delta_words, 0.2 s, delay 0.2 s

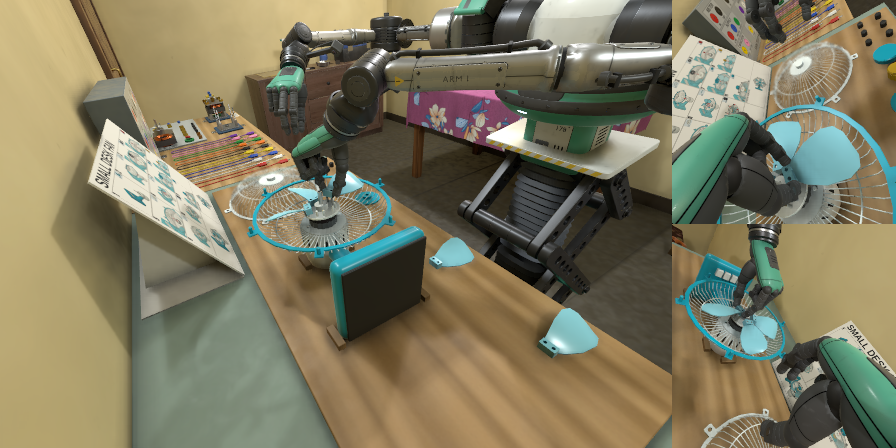R -111 213 711, -4 97 -25, -17 -26 -95, 56, tips 16 11 125, 24 82 126, 6 82 125, -10 41 66, -21 39 60. L -38 265 505, 0 100 2, 78 2 -62, 9, tips 15 -29 124, 15 -60 126, 7 -45 63, -10 -43 56, -22 -42 50. Base. Camera 1246, -5 57 82, 100 9 0

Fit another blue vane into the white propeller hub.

R right 0 open 1i500499500m500500500r500500500l500500500 L left 2 down 9 away 1 tipaway 3 tipright 5 close 9t501486496i502512496m500500500r500501500l501500500 B500500500
